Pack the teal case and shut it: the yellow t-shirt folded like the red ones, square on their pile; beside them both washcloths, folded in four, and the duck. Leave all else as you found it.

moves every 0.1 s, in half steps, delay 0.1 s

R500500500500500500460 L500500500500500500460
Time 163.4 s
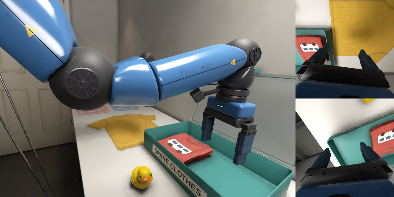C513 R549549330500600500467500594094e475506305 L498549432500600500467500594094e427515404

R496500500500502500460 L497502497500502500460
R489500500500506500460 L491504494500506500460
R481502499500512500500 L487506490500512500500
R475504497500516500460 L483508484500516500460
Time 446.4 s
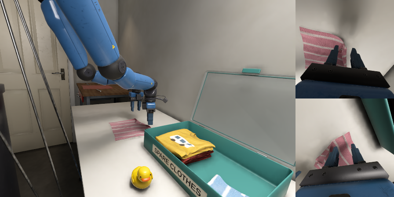C513 R507581445505600503507503400041e467501375 L482577487500600500588500548040e416512441

R484488491501530503500 L488500493500502500500
R484488491501528503500 L489500491500502500500
R482492491499528502500 L489500491
R484492491499530502500 L490500492500502500500
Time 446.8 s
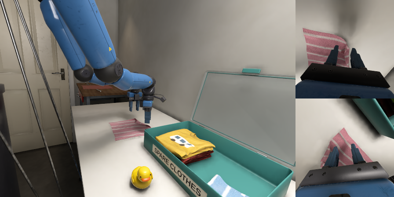C513 R503578443504600502484503401041e465504372 L479577485500600500589500546040e414513439

R484494491501530503500 L488502493499504502500
R484496491502530501500 L488502493
R484498491499528502500 L490502492500502500500
R484500491499528502500 L490502492
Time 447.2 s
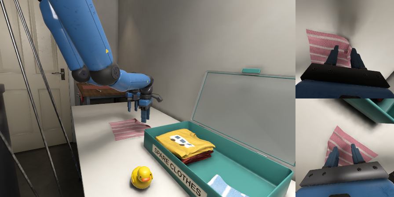C513 R500577441504600502462503407041e463506369 L477577484499600500590500544040e412514438

R485500494499528502500 L489504491500502500500
R486502492499528502500 L490504492
R486502492500528500500 L490506492500502500500
R486502492500528500500 L489506491500504500500
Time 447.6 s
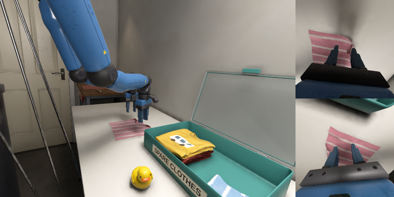C513 R497577440502600501443502418041e461507368 L475578482500600500590500543040e409515436

R483504493499528502500 L489506491
R483506493501528503500 L490506492500502500500
R485506494501528503500 L490506492
R486508492499528502500 L490506494500502500500
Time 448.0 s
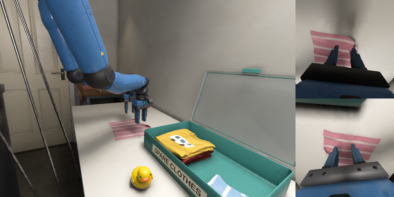C513 R493578438502600501427502432041e459509366 L472580480500600500591500541040e407516434

R484508491499528502500 L491506494
R483510493499526502500 L493506495500502500500
R485510494500524500500 L495504496
R487508495500520500500 L495504496
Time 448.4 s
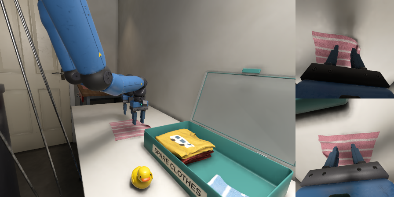C513 R490580437500600500414500449041e458510364 L470581479500600500592500540040e405516433

R489506496499514502500
R493504497499510502500 L497502497
R496504499500506500500
hold
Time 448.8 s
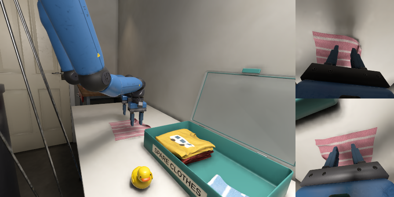C513 R487582436500600500408500460041e457510363 L470582478500600500592500540040e404517433

hold
hold
R501504498 L500506500
R501512498 L500514500
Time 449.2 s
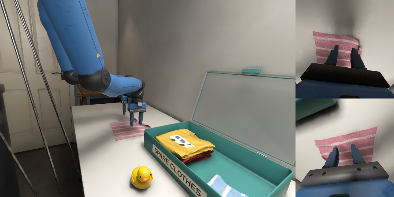C513 R487582436500600500408500461041e457510363 L470582478500600500592500540040e404517432

R501522498 L498522499
R500526500 L498526499
R499528497500498500500 L498528499
R499528497 L498528499
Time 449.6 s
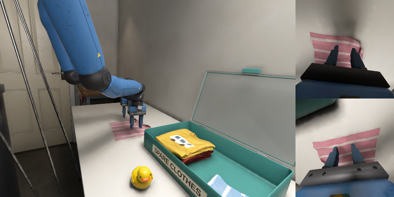C513 R487587435500600500408500461041e457510364 L469587478500600500592500540040e405517433

R501528498 L498528499
R501526498 L500526500
R499522497500498500500 L500522500499498497500
R500516500 L500516500
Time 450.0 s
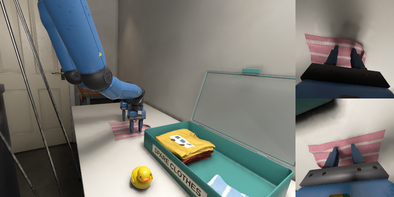C513 R487593435500600500408500460041e458509365 L469593478500600500592500540040e405516433

R500508500 L498510499500500500500
hold
hold
hold
hold
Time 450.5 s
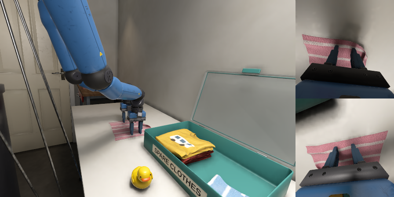C513 R487595435500600500409500459041e458509366 L469595478500600500592500540040e406516434

R500504500 L500500500
R500506500 L500502500
R500506500
R500504500 L500502500
R500504500
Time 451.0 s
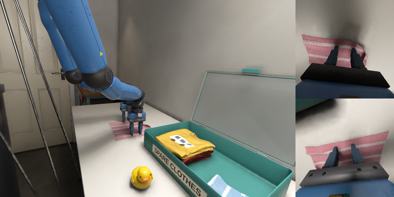C513 R487596435500600500409500459041e458509366 L469596478500600500592500540040e406516434

R500506500
R498508499 L500500500
L500502500
hold
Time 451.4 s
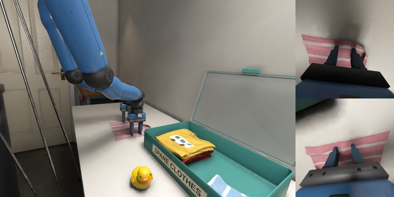C513 R488597435500600500409500459041e458508367 L469596478500600500592500540040e406516434

R499506497 L502502501
L502502501
L500502500
hold
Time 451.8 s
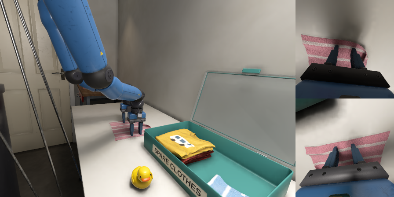C513 R488597435500600500409500459041e458508367 L469596478500600500592500540040e406516434

L500502500
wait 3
R498508499500500500497 L500502500500500500497
L500504500
R499506497
L500504500500500500508
R501506498499500502497
R499508497 L500504500498500499497
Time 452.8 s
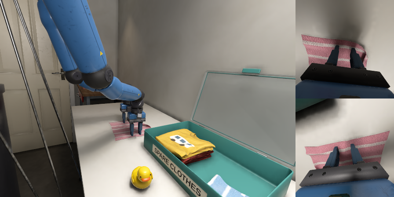C513 R487597435501600500409500459038e458508367 L469596478500600500592500540037e406516434

R499508497500500500497
L500502500
R499508497500500500497 L500504500500500500497
hold
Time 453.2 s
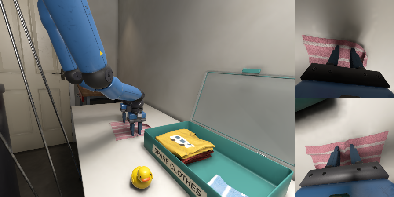C513 R487597435500600500409500459032e458508367 L469596478500600500592500540034e406516434

R499508497499500502497 L500504500500500500497
hold
R501508498500500500497 L502504501500500500497
hold
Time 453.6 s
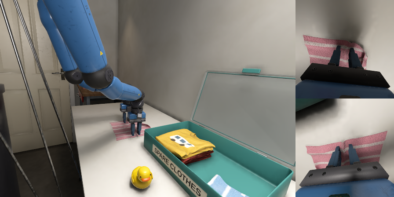C513 R487597435500600500409500459027e458508367 L469596478500600500592500540028e406516434

R499508497499500502497 L500504500500500500497
hold
R499508497500500500497 L500504500498500499497
hold
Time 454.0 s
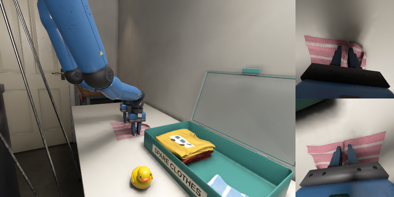C513 R488597435500600500409500459021e459508367 L469596478500600500592499540023e406516434

R499508497499500502497 L500504500500500500497
hold
R499510497500500500497 L502504501500500500497
hold
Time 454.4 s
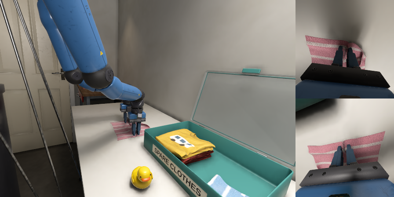C513 R488597435500600500409500459016e459508367 L469596478501600500592499540017e406516434

R499508497499500502497 L500504500499500502497
R499508497499500502500
R499508497500500500497 L501504503498500499497
hold
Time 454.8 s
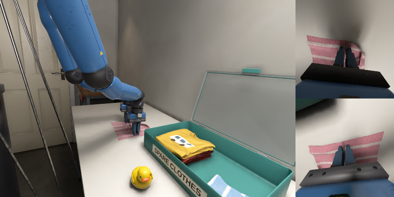C513 R488597435500600500409500459011e458508367 L469596478500600500592500540012e406516434

R499510497499500502497 L500504500500500500497
hold
R497508497
L500506500
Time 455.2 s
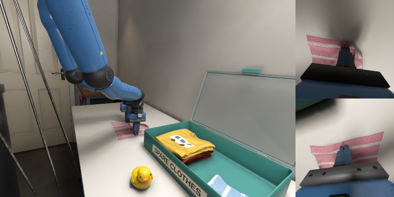C513 R488597435500600500409500459003e459508367 L469596478500600500592500540002e406516434

hold
hold
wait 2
R499500497 L500498500500500500497
R499494497 L500492500
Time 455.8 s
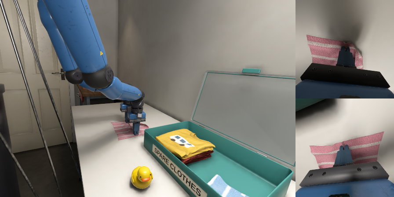C513 R487596435500600500409500459003e458508367 L469596478500600500592500540002e406516434

R501482498 L500482500
R501472498 L498472499498498499505
R501464498500498500500 L498464499
R504458501 L500460500500498500500
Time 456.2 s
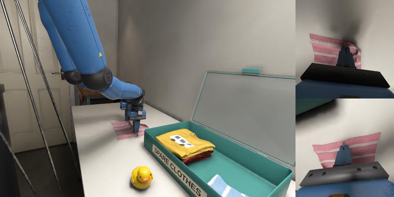C513 R488592435500600500409500459003e458510365 L469592478501600499591500541002e405516433

R506456502 L500458500
R506456502500498500500 L500456500499498502500
R506456502 L502456501500498500500
R505456504501496496500 L502456501501498498500
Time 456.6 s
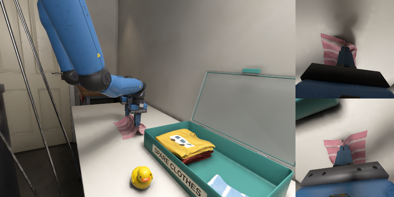C513 R489582435500600500409500458003e457510363 L469582478500600500591500542002e404517432

R507456505502496494500 L502456501502496494500
R509456506502496494500 L504456501505494493500
R511456504503494493500 L504456501505494493500
R512458507503494493500 L505458504503496493500
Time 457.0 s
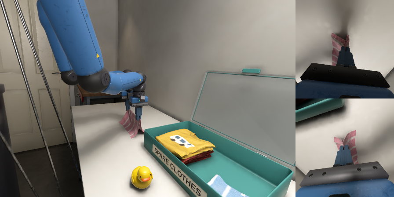C513 R491572436504600502411504455003e457511362 L470572478504600502589495545002e402517431

R514460508505496493500 L507458505503496493500
R516460509505496493500 L509460506505494493500
R515466506502496494500 L507464503504496495500
R512470507502496494500 L506470502502498494500
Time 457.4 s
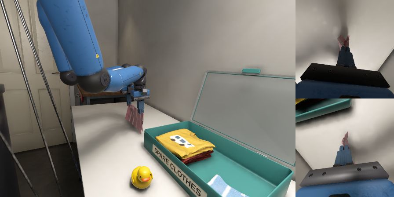C513 R494563438509599505413510452003e456511361 L471563479510599505587489548002e401517430

R509478506 L505478504501498496500
R505486504501498496500 L503486503501498498500
R503492503 L502490501501498498500
L500496500
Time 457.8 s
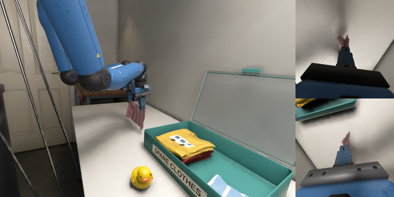C513 R495559439512599507414514451003e457511362 L472559480512599506586486549002e401517431

hold
hold
hold
hold
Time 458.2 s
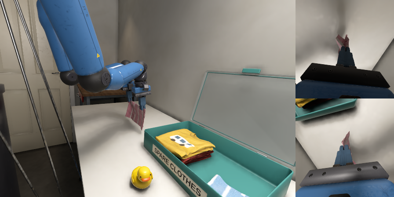C513 R495559439512599507414514451003e457511362 L472559480512599507586486550002e401517430

hold
L500500500
hold
hold
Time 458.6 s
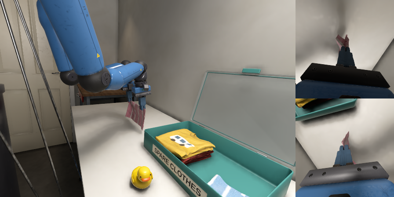C513 R495559439512599507414514451003e457511362 L472559480512599507586486550002e401517431

hold
hold
hold
hold
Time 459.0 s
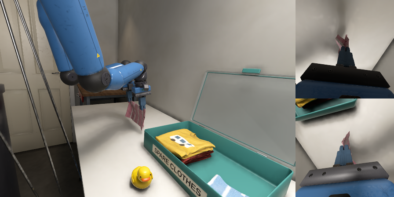C513 R495559439512599507414514451003e457511362 L472559480512599507586486550002e401517431

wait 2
R503504497 L503504499
R508508497501500498500 L506508496501500498500
R509512495501500496500 L509512493501500496500
R510516491502500494500 L510516491504500495500
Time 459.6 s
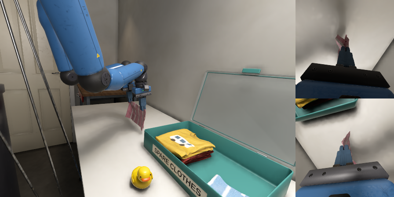C513 R496560439512599507414514451003e457511362 L473560479513599507586486550002e401517430

R511520489504500495500 L511520489504500495500
R510522487505500493500 L510524487504500495500
R506524485504500491500 L507526483503500493500
R501526481504500491500 L503524482504500491500
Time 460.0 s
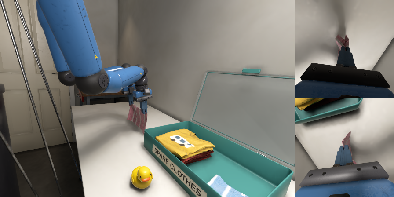C513 R499564437516598510415519451003e456512358 L475564477516598510585482549002e399518429

R494524478505500493500 L494522478506500491500
R484522474505500493500 L486522475506500491500
R480518475505500493500 L482520475503500493500
R479518477503500493500 L479518477502500494500
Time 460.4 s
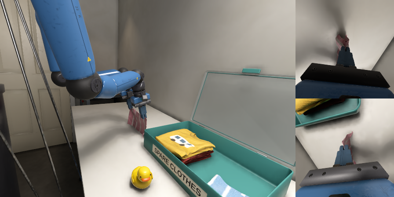C513 R497570432522597513416525452003e452515351 L474570473522597513584475548002e393519424

R479516478502500494500 L479516478504500495500
R476514480501500496500 L476516480504500495500
R474514479501500496500 L474514479501500496500
R474516479503500497500 L472514478501500496500
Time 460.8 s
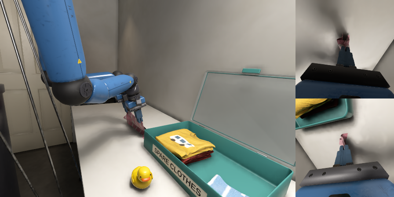C513 R492573427526595515417530452003e448517344 L470574468526595515583470548002e385519419

R475516481504498495500 L473516481502500494500
R474516483502500494500 L475516481502500494500
R474518483501500496500 L476518484504500495500
R476520484504500495500 L476520484504500495500
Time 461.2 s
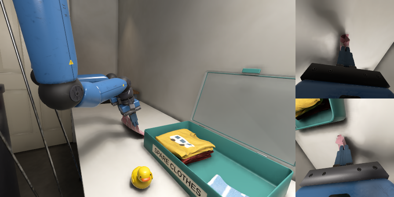C513 R487577423529594517418534453003e445518337 L464577463529594517582466547002e377518415

R476522484504500495500 L476522484502500494500
R476520484502500494500 L476522484502500494500
R478522485502500494500 L476522484504500495500
R476522484504500495500 L476522484504500495500
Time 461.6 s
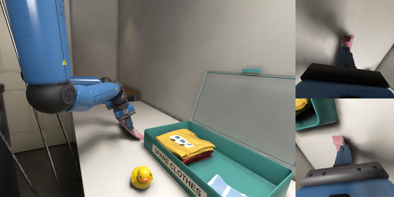C513 R482582419533593519420538454003e443519331 L459582460533593519580462546002e369517411

R476522484504500495500 L476522486502500494500
R476522486502500494500 L476522486502500494500
R477522487501500496500 L476522486
R477520487503500497500 L476520486503500497500
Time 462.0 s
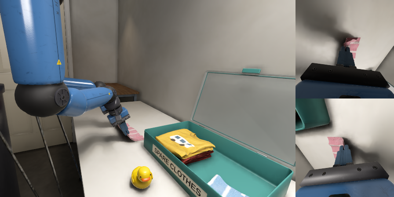C513 R476587416537591521421542455003e442519326 L453587456536591521579458545002e363515408

R477520487503500497500 L477520487502500494500
R477520487501500496500 L477520487501500496500
R480516490501500496500 L481516488501500496500
R484512491 L484512491
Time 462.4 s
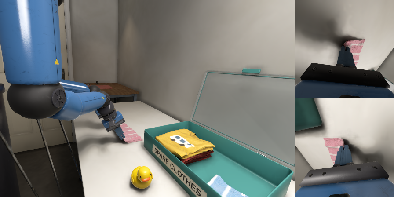C513 R471591413539589522423545456003e441519323 L448591454539589522577455545002e358513406

R490510494501498498500 L488510493501500498500
R493508495 L491508494
hold
R498500499
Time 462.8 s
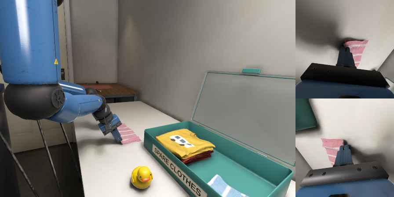C513 R469594412540589523424547455003e442519321 L445594452540589523577454544002e356512405

hold
hold
R500500500500502500518 L500500500500500500518
hold
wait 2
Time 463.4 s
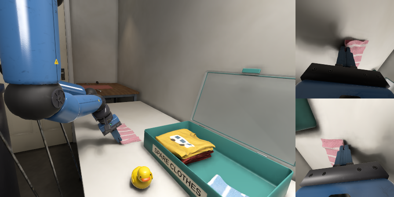C513 R468594412540589523423546456003e442519322 L445594452540589523577454544012e356512405

L500498500
hold
hold
hold
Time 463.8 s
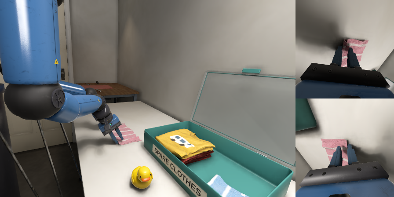C513 R468594412540589523423546456021e442519322 L445594452540589523577454544020e356512405

R500498500
R498494499 L498496499
R496490499501502503500 L496492499
R494484498500504504500 L493486497
R493480495500506506500 L491480496499500502500
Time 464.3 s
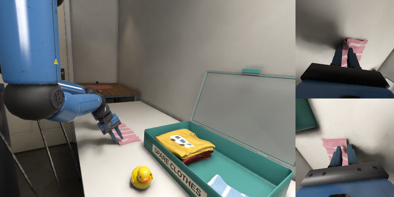C513 R468592411539589523422546457021e442519321 L445593452540589523577454544020e355511404

R493478495499506508500 L491476496
R495478496499508508500 L493478497499500502500
R498486499 L494486498
hold
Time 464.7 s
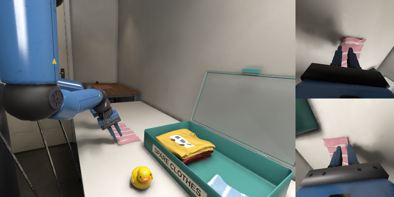C513 R467588410536591520418541461021e441519320 L443588451539589522577455545020e353510403

hold
hold
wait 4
R501492503501512507539 L499492504499500504500
R500484504502522512500 L498482506497500507500
